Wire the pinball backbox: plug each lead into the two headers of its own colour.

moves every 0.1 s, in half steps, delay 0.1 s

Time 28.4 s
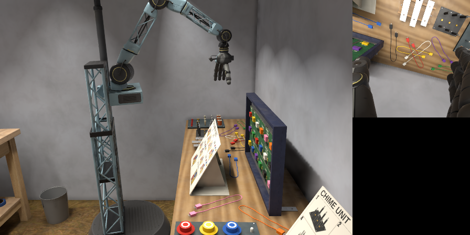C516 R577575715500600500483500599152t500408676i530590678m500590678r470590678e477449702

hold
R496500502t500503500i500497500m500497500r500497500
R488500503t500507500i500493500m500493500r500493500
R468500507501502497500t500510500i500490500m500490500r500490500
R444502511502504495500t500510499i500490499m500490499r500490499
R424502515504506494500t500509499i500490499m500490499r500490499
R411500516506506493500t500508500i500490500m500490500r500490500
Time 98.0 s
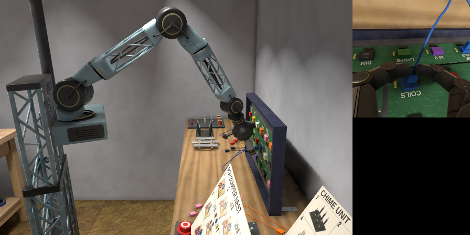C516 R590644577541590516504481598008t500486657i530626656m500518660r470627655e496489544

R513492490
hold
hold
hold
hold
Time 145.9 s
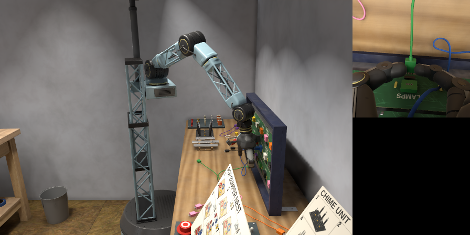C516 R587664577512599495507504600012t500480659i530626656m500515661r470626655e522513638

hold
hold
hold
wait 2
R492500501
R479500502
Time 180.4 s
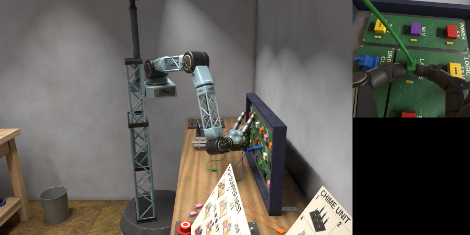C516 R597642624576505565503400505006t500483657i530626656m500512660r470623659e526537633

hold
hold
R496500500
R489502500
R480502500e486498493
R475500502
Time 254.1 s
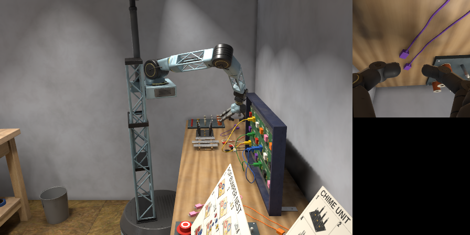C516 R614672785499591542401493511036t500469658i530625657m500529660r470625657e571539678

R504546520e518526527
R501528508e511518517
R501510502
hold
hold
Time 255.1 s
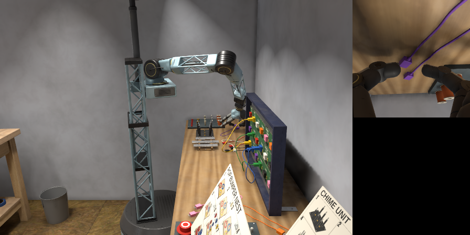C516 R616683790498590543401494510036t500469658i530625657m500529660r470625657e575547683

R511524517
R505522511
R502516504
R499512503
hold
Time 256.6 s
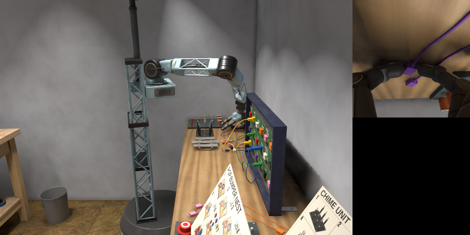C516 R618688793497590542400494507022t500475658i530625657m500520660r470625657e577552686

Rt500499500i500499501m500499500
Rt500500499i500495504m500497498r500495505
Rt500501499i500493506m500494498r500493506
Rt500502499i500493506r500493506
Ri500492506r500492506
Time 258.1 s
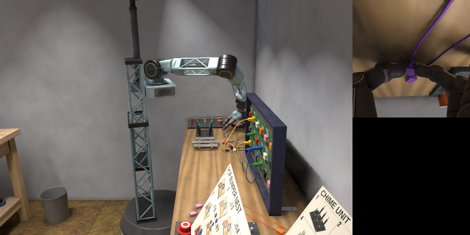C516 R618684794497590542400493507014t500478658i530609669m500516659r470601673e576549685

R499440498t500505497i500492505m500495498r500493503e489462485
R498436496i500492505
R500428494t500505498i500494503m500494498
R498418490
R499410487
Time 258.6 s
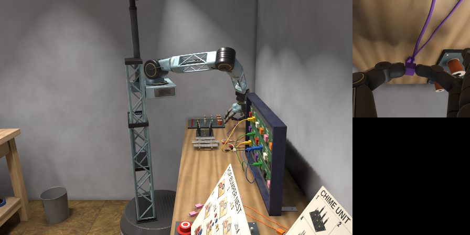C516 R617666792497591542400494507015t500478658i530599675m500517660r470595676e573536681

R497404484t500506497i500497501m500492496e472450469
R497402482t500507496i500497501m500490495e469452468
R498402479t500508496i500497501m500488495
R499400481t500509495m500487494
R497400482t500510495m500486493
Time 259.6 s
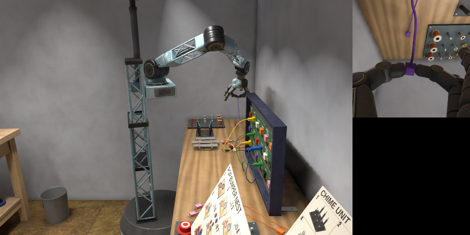C516 R615616782501591542401494515014t500479658i530595676m500516659r470595676e553505668

R488402477501520502500
R486402478500520500500
R488402477500520500500
R488402477501520502500
R488404477501520502500
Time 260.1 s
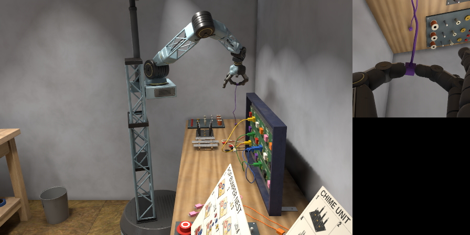C516 R612591776509591542406494533014t500479658i530595676m500516659r470595676e536485666

R487408475503520501500
R487416469502520499500
R487426460500520500500
R486436452500520500500e429462486
R484444446501520502500
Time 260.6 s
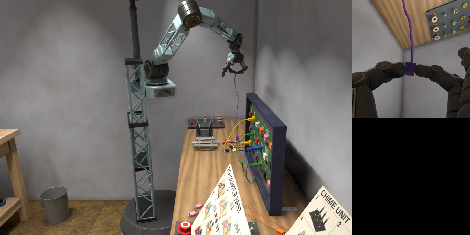C516 R609570768516590540413494550014t500479658i530595676m500516659r470595676e518472664

R482450442501520502500
R482452442501520502500
R484452446500520500500
R486456447500520500500
R487462453500516500500
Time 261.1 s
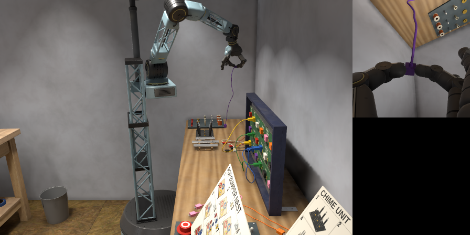C516 R605557753523590537424493564014t500479658i530595676m500516659r470595676e499464662

R490472467501512502500t500510495i500499500m500487494
R495484483t500507496m500492497r500499501
R499492492498504501500t500506497m500493498
R501498497
R500498500500500500500
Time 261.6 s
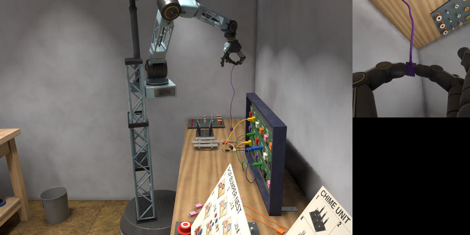C516 R603553748525590535428493569013t500480657i530594676m500516660r470594677e492462662

hold
hold
hold
hold
hold
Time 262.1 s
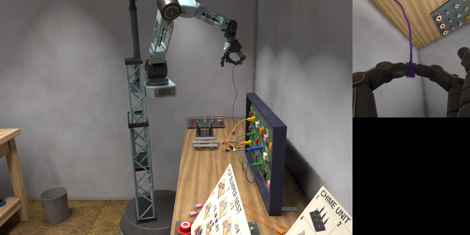C516 R603553748525590536428493569013t500480657i530594676m500516660r470594677e493463662

hold
R500500500
hold
hold
hold
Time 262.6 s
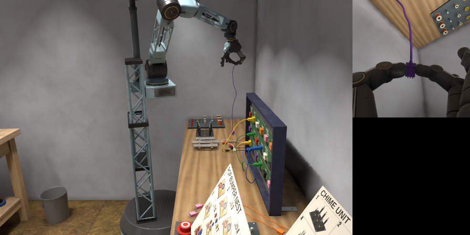C516 R603553748525590536428493569013t500480657i530594676m500516660r470594677e493463662

hold
hold
hold
hold
hold
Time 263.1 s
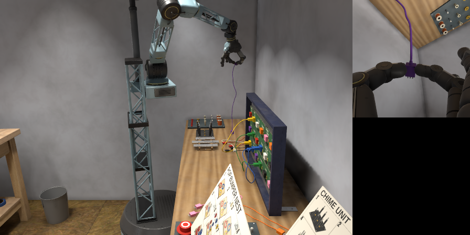C516 R603553748525590536428493569013t500480657i530594676m500516660r470594677e493463662

hold
hold
hold
hold
hold
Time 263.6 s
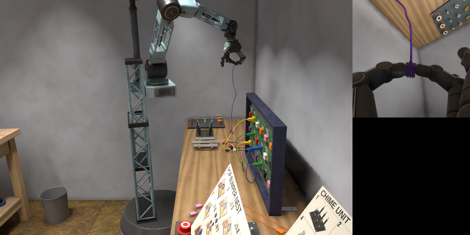C516 R603553748525590536428493569013t500480657i530594676m500516660r470594677e493463662

hold
hold
Rt500505498i500501500m500492497r500501499
hold
hold
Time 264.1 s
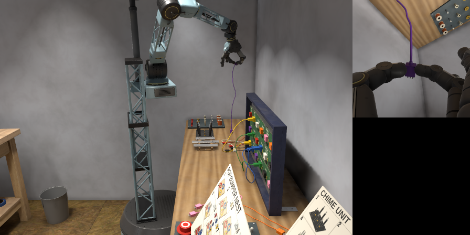C516 R603553748525590536428493569013t500480658i530595676m500516661r470594676e493463662

hold
hold
hold
hold
hold
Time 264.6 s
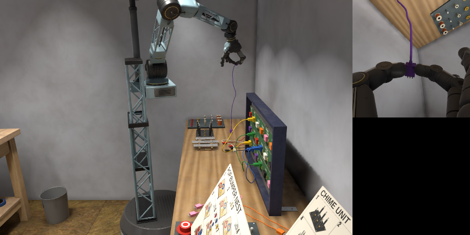C516 R603553748525590536428493569013t500480658i530595676m500515661r470595676e493463662

hold
hold
hold
hold
hold
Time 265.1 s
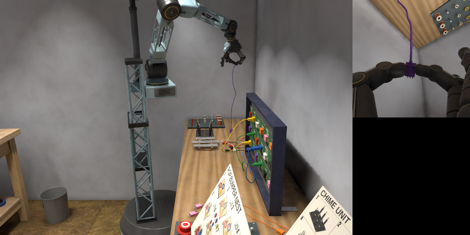C516 R603553748525590536428493569013t500480658i530595676m500515661r470595676e493463662

hold
hold
hold
hold
hold
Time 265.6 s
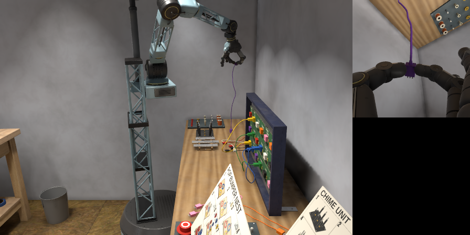C516 R603553748525590536428493569013t500480658i530595676m500515661r470595676e493463662

hold
hold
hold
hold
hold
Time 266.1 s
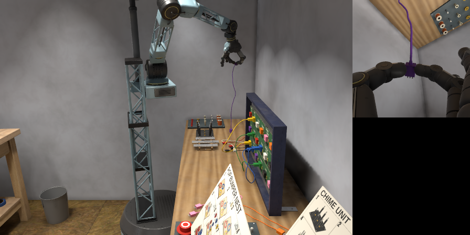C516 R603553748525590536428493569013t500480658i530595676m500515661r470595676e493463662

hold
hold
hold
hold
hold
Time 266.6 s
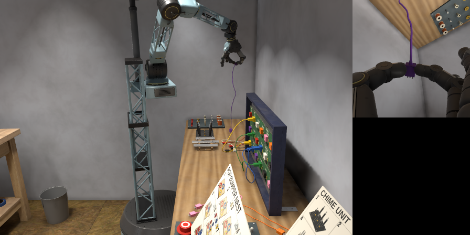C516 R603553748525590536428493569013t500480658i530595676m500515661r470595676e493463662

hold
hold
hold
hold
hold
Re495486515
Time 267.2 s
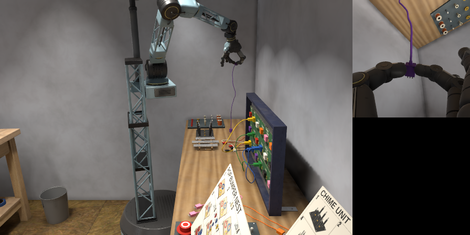C516 R603553748525590536428493569013t500480658i530595676m500515661r470595676e493463662

Re490472533
Re486462543
Re486462545
Re489464546
Re489466546
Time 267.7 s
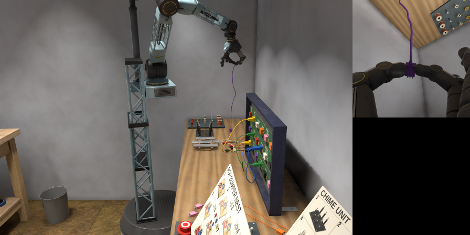C516 R603553748525590536428493569013t500480658i530595676m500515661r470595676e490454671

Re489468546
Re491470545
R500500500e491472545
Re493474544
Re493474546
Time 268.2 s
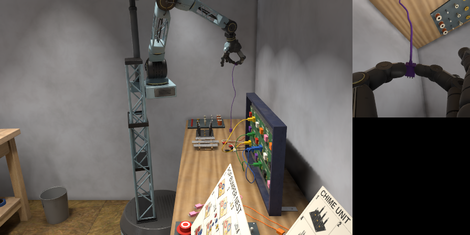C516 R603553748525590536428493569013t500480658i530595676m500515661r470595676e487447683

Re493476546
Re493476546
Re495478545
Re495480545
Re495482545
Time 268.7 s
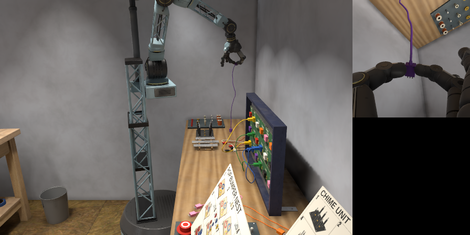C516 R603553748525590536428493569013t500480658i530595676m500515661r470595676e486441694

Re497482545
Re497482545
Re498484546
Re499486544
Re499488544
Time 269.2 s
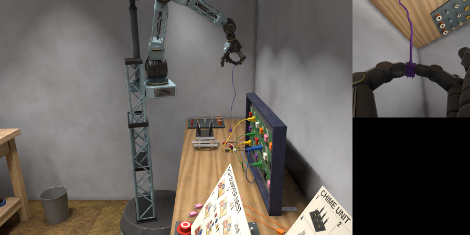C516 R603553748525590536428493569013t500480658i530595676m500515661r470595676e486437705

Re500488541
Re500490541
Rm500492495e501490539
R498500496
R498500490498502501500
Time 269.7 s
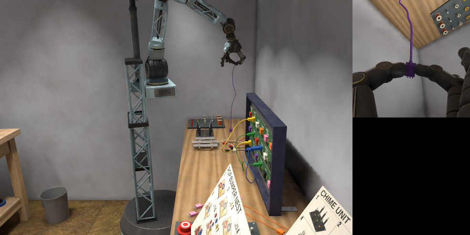C516 R603553748525590536428493569013t500479658i530595676m500515660r470595676e485435714

R494500470498504501500
R489498448498508501500
R482498427498510501500
R478498412498512501500
R479500403499512503500e478498494
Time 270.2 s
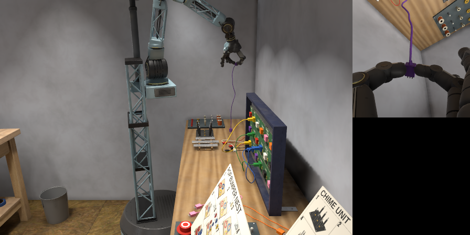C516 R601553736526591533432493573013t500479658i530595676m500515660r470595676e481433716

R478500401497512503500e481500491
R478500401497512503500e484500492
R476498402497512503500e487498499
R479498403496512502500m500493496e491500499
R480498402496514502500t500506496m500491495e493500494
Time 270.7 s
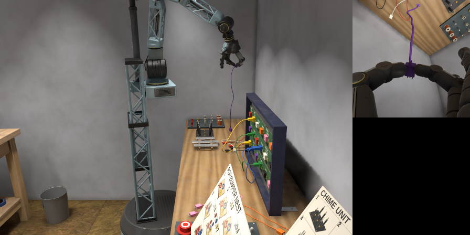C516 R595553711528592529440493580013t500479658i530595676m500515660r470595676e477433714

R477500403497514503500t500506497m500492496e493502488
R472498403497514503500t500505497e492502486
R462500410497512503500e487502495
R451502419497512503500t500506497e483498507
R439504428499512503500t500505497m500493496e488492529
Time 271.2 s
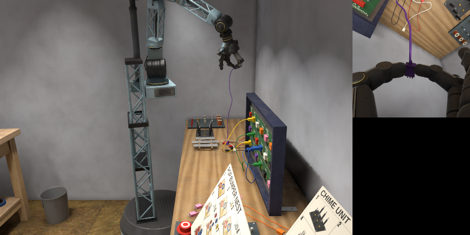C516 R587553687529593524449493586013t500479658i530595676m500515660r470595676e474434712

R430502432499512503500e497488549
R425502436497514503500e498490551
R425502436497514503500t500506497m500491496e493492540
R423504435497514503500t500507496m500489495
R423506435497512503500t500505497i500499500m500493497r500499501
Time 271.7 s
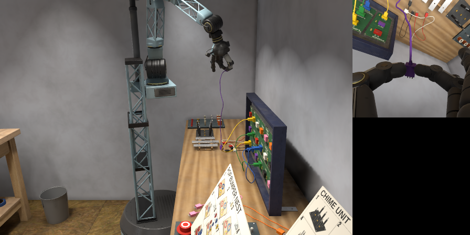C516 R569553670530593520460493591013t500479658i530595676m500515660r470595676e472431722

R431504438497512503500t500506497m500492496
R441502447499510503500t500507496m500490495
R450502449499510503500t500508495i500501500m500488493r500501500
R457504444500510504500t500506497i500500501m500492496r500499500
R465504437498512505500t500505497m500493496
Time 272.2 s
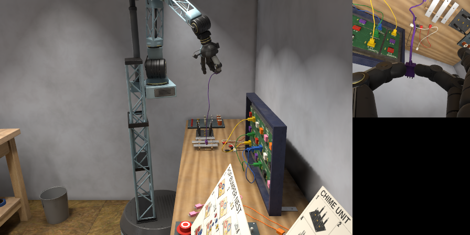C516 R553554655530594516469494595013t500479658i530595676m500515660r470595677e470431722

R471504432497512503500i500499500r500499500
R479504429499512503500r500501500e508508466
R482504432499512503500e513508464
R483504429498514505500
R482504425497514503500
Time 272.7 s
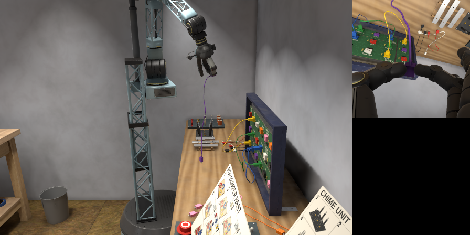C516 R547555638529595512479494598013t500479658i530594676m500515660r470594677e471433712

R481506430499514503500t500506497i500501500m500492496
R482504432499512503500m500493497
R482504432497512503500
R482504432497512503500
R481504430499514503500
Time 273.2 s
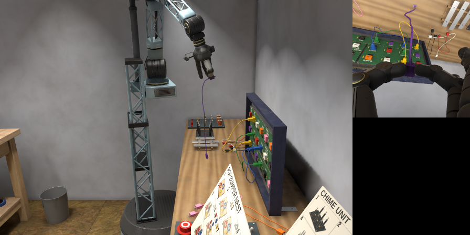C516 R542557620528596508490494599013t500480658i530595676m500516661r470594677e471437701

R481504430499514503500
R482504432499514503500
R484508435499512503500
R485514443499510503500
R488530457499508503500
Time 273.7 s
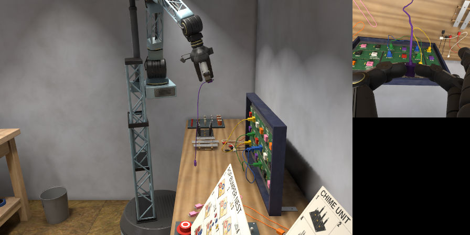C516 R537558602526596506502494600013t500480658i530595676m500516661r470594677e472441690

R493546473
R498560490498502501500m500492496
R499566498
R500572504t500507496m500490495
R500574506t500508496m500488494
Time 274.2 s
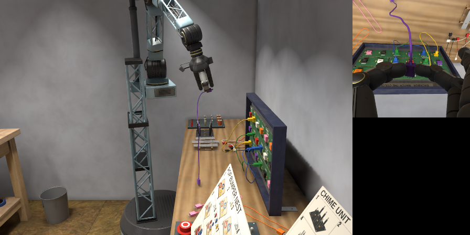C516 R536572597525597504505494600013t500480658i530595676m500516661r470594677e473445681

R501580517t500509495m500487493
R501586528m500485492e495520467
R502594540t500511494m500484491e495520467
R502598547
R504598550
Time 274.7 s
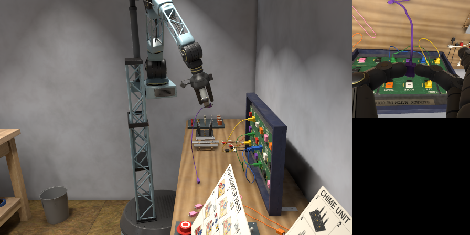C516 R536594603525597504505494600012t500480658i530595676m500515661r470594677e473451673

R505598554
R503598553
R503600553
R502600551
R502600551e512548445
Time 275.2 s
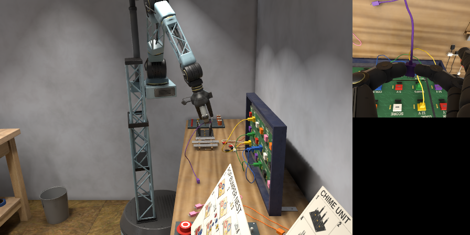C516 R537620617525597504505494600012t500480658i530595676m500515661r470594677e477459662

R502600551e511552443
R503600553e514558440
R505598552e523562442
R504594550
R501564534
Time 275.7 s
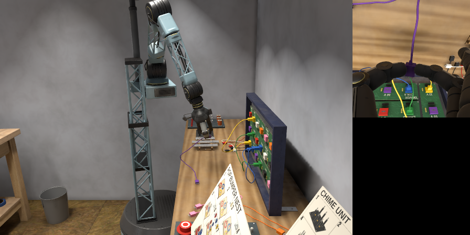C516 R538646630526597504505494600012t500480658i530595676m500515661r470594677e481474647

hold
hold
R498498501t500508495i500499500m500488494
R500500500t500505496m500493496r500499500
R501504502
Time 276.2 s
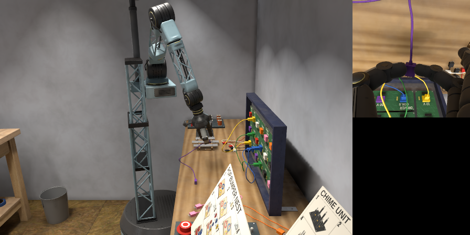C516 R538651633526597504505494600012t500480658i530594676m500515661r470594677e483476646

R501534519
R501574539t500505497i500501500r500501499
R504598550t500506497m500492496
R505600548
R503588544t500507496m500490495
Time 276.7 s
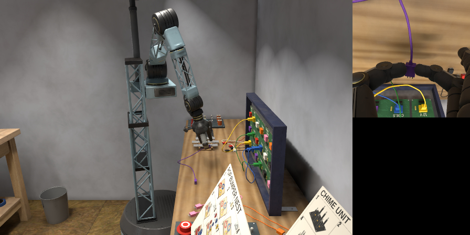C516 R539666640526597504505494600013t500480658i530595676m500516660r470594676e491490637

R500578537t500508496m500488494
R501562523t500509495m500487493
R501548513t500510495m500485492
R500534504t500511494m500484491
R499526503t500508496i500499500m500488494r500500501
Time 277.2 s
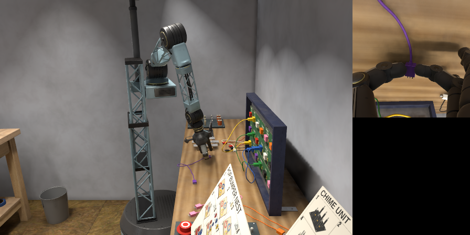C516 R540683647526597504505494600012t500480658i530595676m500516660r470594676e498505631

R500516500t500505497m500492496r500499501
R500510500r500499500
Rt500507496i500499501m500490495
Rm500488494r500501500
Rt500509495m500487493
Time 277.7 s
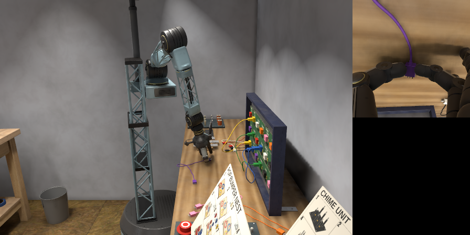C516 R539686647525597506505493600013t500480658i530597675m500516660r470593676e497507630

Rm500485492r500501500
R500500500500500500500t500511494m500484491
hold
hold
hold
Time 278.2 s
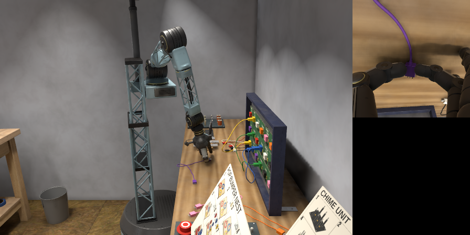C516 R539686646525597507505491600012t500480658i530596676m500516660r470594676e497507630

hold
R500500500500500500500
hold
hold
hold
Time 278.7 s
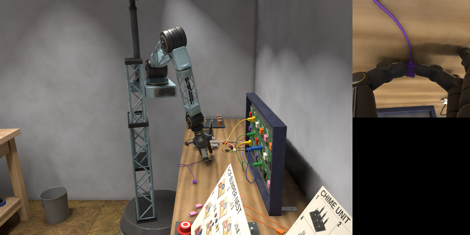C516 R539686647525597507505491599012t500480658i530596676m500516660r470595676e497507630

Rt500508495m500487493
R498502501496500500500t500503498i500499500m500495497
R499504503493500499500t500499500i500501500m500500501
Ri500499500m500501500
Rt500499500i500499501
Rt500498500i500498501m500502500
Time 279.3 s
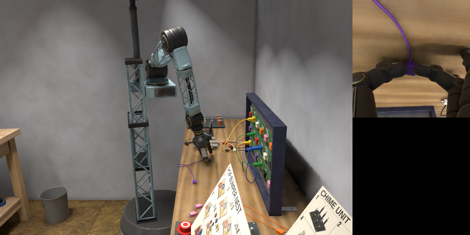C516 R539686647525597506505493600014t500479658i530598675m500516661r470595676e498506630

Rt500497500m500503500
R501504502t500494500i500506497m500507500r500509496
Rt500494500i500512494m500508500r500517491
Ri500522485r500520488
Rt500498500i500520485r500519487
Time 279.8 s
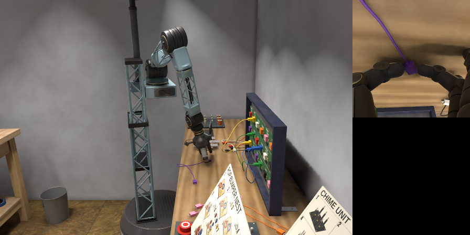C516 R539686647525597505505493600026t500474658i530607671m500523661r470606671e498507630

Ri500513489m500501499r500514490
Ri500507494r500509492
Ri500503498r500505496
Ri500502499r500503497
hold
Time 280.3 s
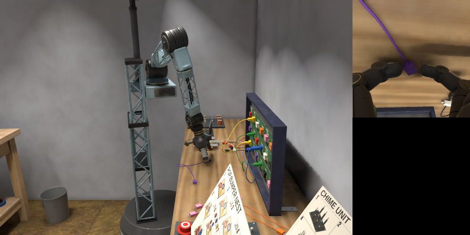C516 R539686647525597504505494600029t500472658i530625657m500525660r470621660e499507631

Rr500504496
R500502500r500504496
hold
hold
hold
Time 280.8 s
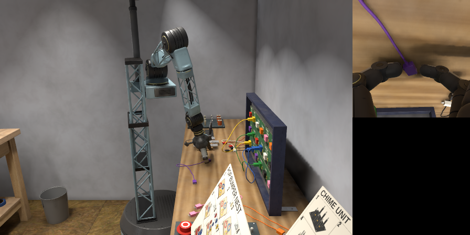C516 R539687647525597504505494600029t500472658i530625657m500525660r470622660e499507630

R500500500499494498500
R500500500500486494500
R499500498501478491500e461510484
R499500498502472490500
R502502499502468488500
R503502501503468488500
